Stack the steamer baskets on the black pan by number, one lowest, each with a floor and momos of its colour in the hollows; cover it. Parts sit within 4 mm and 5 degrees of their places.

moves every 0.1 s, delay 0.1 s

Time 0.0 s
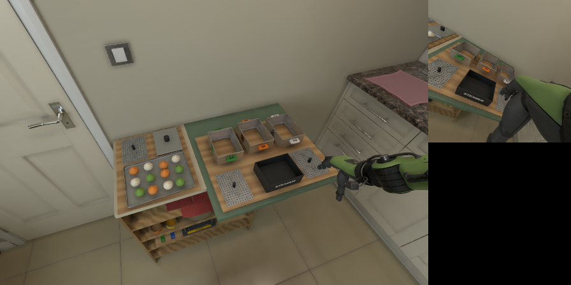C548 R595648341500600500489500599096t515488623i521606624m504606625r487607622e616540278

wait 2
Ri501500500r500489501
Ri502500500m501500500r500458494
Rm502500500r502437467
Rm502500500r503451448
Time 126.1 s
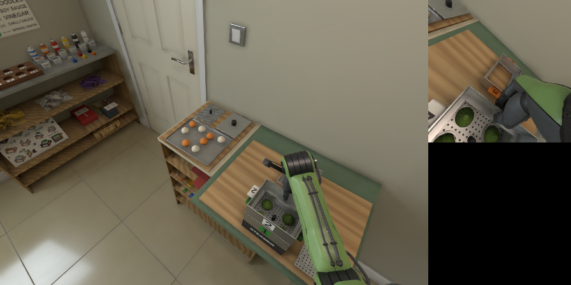C548 R563667338490595471561529574000t515539624i523554625m507553625r490543556e565631262

hold
Rt500509497i499494498m499497499
R498500500t500503499i500498499m500499499
Rt500499500i500501500m500501500
R499500500t500498500i500502500m500502500
Rt500497500i500503500m500503500
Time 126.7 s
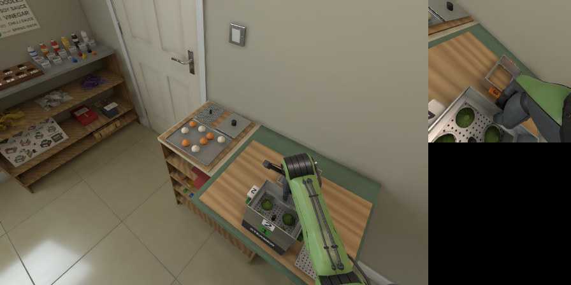C548 R563667338490595471561528574002t515537624i523555625m506554625r490543556e565632263

Rt500496500i500504500m500504500
Rt500494500i500507500m500508500r500498504
Ri500506500r500497506
Rr500497507
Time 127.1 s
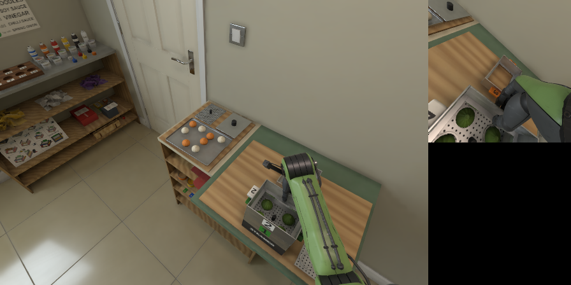C548 R563667338490595471561528574014t514532624i523561625m506561625r490542558e565632263

Rr500499506
R500499500
R500495499
R500490500500501500500r500500501
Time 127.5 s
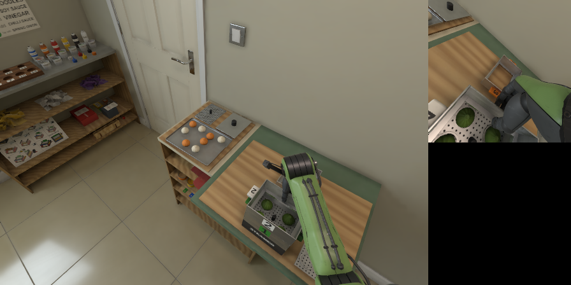C548 R563667338490595471561528574018t515530624i523563625m506563625r490540565e565631263

R500482500500502499500
R500474500500503499500
R500469500
R500469500501502499500
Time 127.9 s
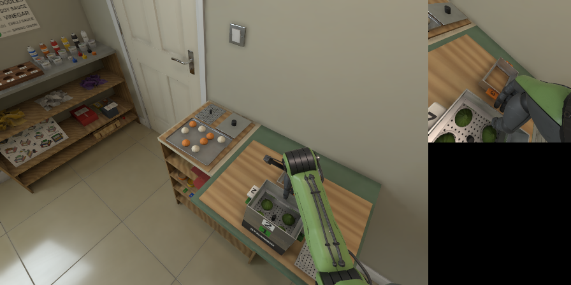C548 R563658338490596472564528572018t515530624i523563625m506563625r490540566e566630266

R500476499501501499500
R500484499
R500492500
hold
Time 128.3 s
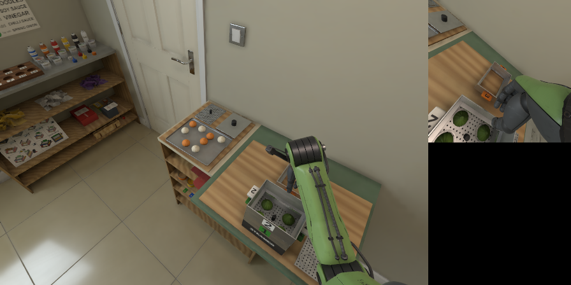C548 R563649338491596473565526572018t515530624i523563625m506563625r490540566e567629269

hold
hold
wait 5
R504500495501500499500
R509499488503501497500
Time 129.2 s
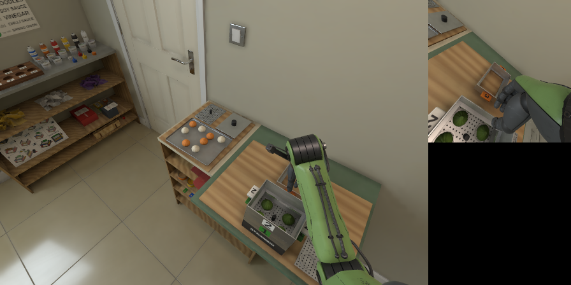C548 R564649337492596473565525572018t515530624i523563625m506563625r490540566e568629268

R517498477505503495500
R523497467507503492500
R528500460507502490500
R530503457507500490500
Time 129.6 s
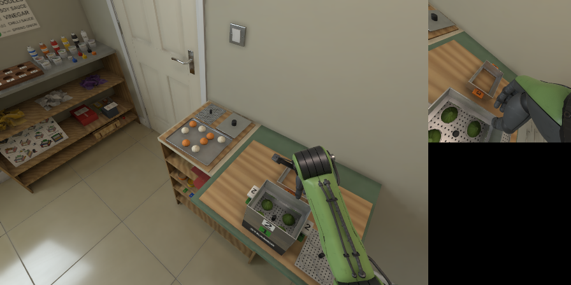C548 R573648325501598482569512571018t515530624i523563625m506563625r490540566e580628253

R529511458506497490500
R528519460504494492500
R525529464501490494500
R523535468500488497500
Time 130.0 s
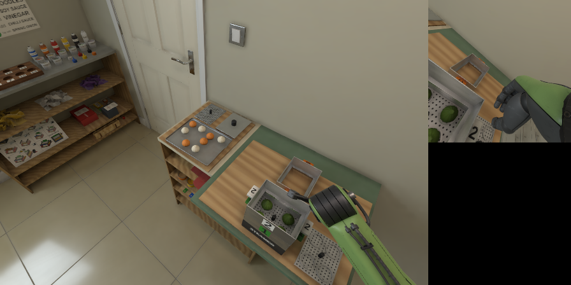C548 R584654311513599489566499575018t515530624i523563625m506563625r490540566e599614230

R520540473499486500500
R517542477499485503500
R511542484500485506500
R506540491502487509500
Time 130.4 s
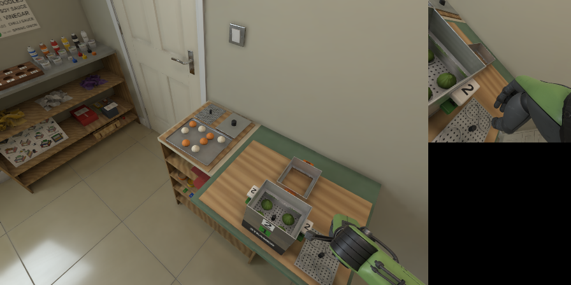C548 R593673299513599491546502589018t515530624i523563625m506563625r490540566e609600220

R503537496504489510500
R502533498505491509500
R501524499505494507500
R500515500504497505500
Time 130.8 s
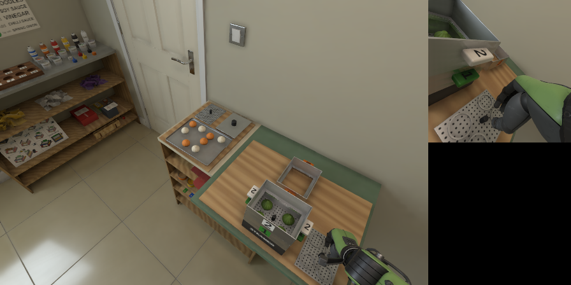C548 R594686298503600498535501594018t515530624i523563625m506563625r490540566e607601215

R500507501
hold
hold
R499499500
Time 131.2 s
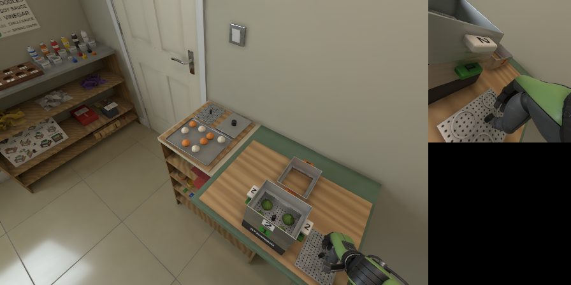C548 R593689298500600500533500594018t515530624i523563625m506563625r490540566e606602215

R499500500
R500505500
R499511500
R498516501
R498519501
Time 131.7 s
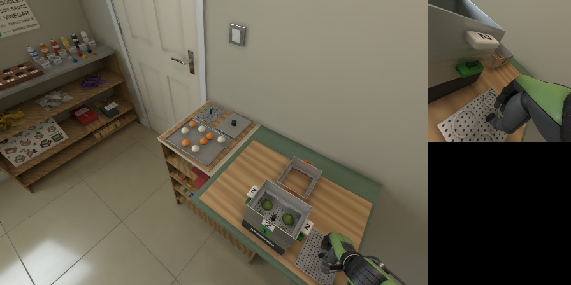C548 R593692298500600500533500594018t515530624i523563625m506563625r490540566e602606214

R500517500
R500513500500499500500
R500507500
hold
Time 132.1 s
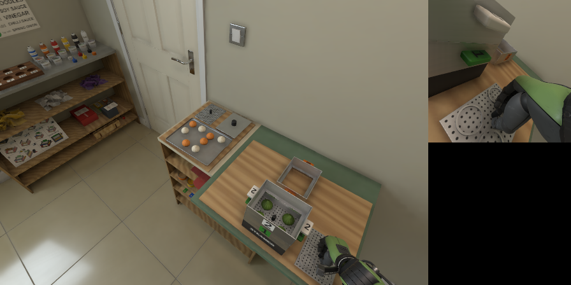C548 R593698298500600500533500595018t515530624i523563625m506563625r490540566e598611213

hold
Rt500504500i500496500m500496500
Ri500495500m500495500
R500500500t500504500i500495500m500495500
Rt500504500i500495500m500495500
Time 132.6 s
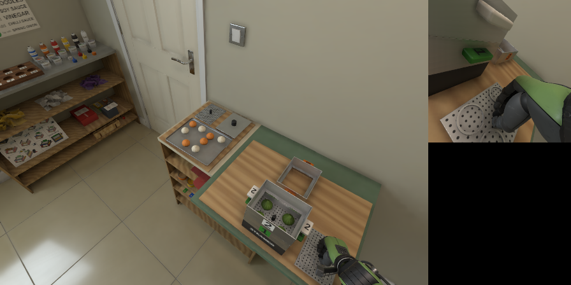C548 R593698298500600501533500595011t515534624i523559625m506559625r490540566e598611213

Rt500504500m500495500
Rt501500500i500499500m500499500
Rt501505499i500498499m500499499
Rt501508497i499496498m500498498r500500497
hold
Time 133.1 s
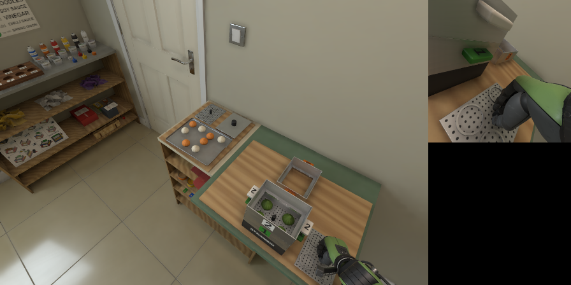C548 R593698298500600501533500595007t515534625i524557626m506557625r490540566e598611213

Rt501508498i499495499m500496499r500500497
Rr500500497
hold
Rr500500497
